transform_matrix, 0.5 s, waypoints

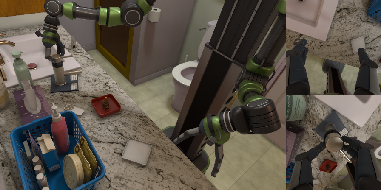R 632 -486 176, -10 -7 -99, -83 -55 12, 33, tips 0 -25 144, 12 27 146, -12 24 146. L 477 301 216, 35 0 -94, 24 -97 9, 126, tips 0 75 145, 12 -74 147, -12 -74 147. Base. Camera 885 431 776, -52 -53 -67, -78 61 13
right matrix: 0.550 -0.829 -0.100 0.632 -0.835 -0.546 -0.066 -0.486 0.000 0.120 -0.993 0.176; gripper: 0.033; thumb: 0.000 -0.025 0.144; index: 0.012 0.027 0.146; middle: -0.012 0.024 0.146
left matrix: 0.907 0.243 0.345 0.477 0.260 -0.966 -0.003 0.301 0.333 0.092 -0.939 0.216; gripper: 0.126; thumb: 0.000 0.075 0.145; index: 0.012 -0.074 0.147; middle: -0.012 -0.074 0.147
base: 0.000 0.000 0.000

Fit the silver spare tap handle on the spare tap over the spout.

right matrix: 0.550 -0.828 -0.107 0.631 -0.835 -0.547 -0.059 -0.484 -0.010 0.122 -0.993 0.158; gripper: 0.019; thumb: 0.000 0.007 0.129; index: 0.012 0.001 0.137; middle: -0.012 -0.001 0.137
left matrix: 0.907 0.243 0.345 0.478 0.260 -0.966 -0.003 0.301 0.332 0.092 -0.939 0.215
